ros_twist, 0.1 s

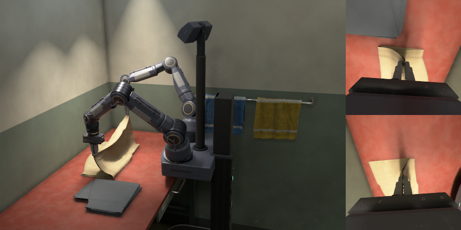R 520 -230 1069, 0 0 -100, -100 0 0, 2. L 536 204 961, 0 0 -100, 100 -1 0, 8. Base. Camera -385 1757 1768, 27 -91 -32, -96 -28 -2

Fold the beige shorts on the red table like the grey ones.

right_twist: {linear: {x: 0.009, y: 0.000, z: -0.005}, angular: {x: 0.00, y: 0.00, z: 0.00}}
right_gripper: {position: 0.001}
left_twist: {linear: {x: 0.008, y: 0.000, z: -0.005}, angular: {x: 0.00, y: 0.00, z: 0.00}}
left_gripper: {position: 0.004}
cmd_vel: {linear: {x: 0.000, y: 0.000}, angular: {z: 0.00}}
